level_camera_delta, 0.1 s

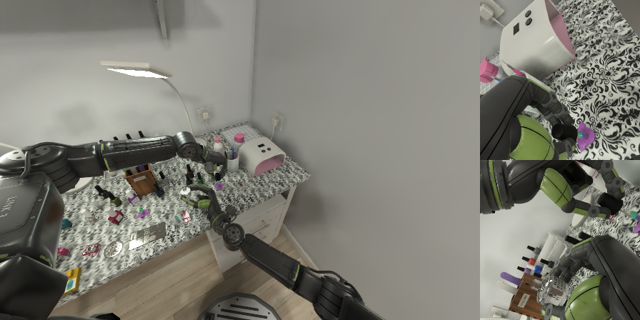R -188 479 345, -97 -15 19, 17 13 98, 30, tips 16 22 124, 24 67 125, 7 67 125, -10 43 56, -22 42 51. L -90 498 447, -7 100 -1, -76 -6 -65, 15, tips 15 -29 124, 24 -57 125, 7 -59 125, -10 -43 56, -22 -42 51. Base. Head 7 42. Camera 1328, 0 68 74, 100 0 0

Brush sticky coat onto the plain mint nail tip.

R500500500500500500485t504537486i497482494m498480491r500499500l501499501 L501505500501500498486t501484495i498506498m499510495r500501500l501501500 B500500500 E499500
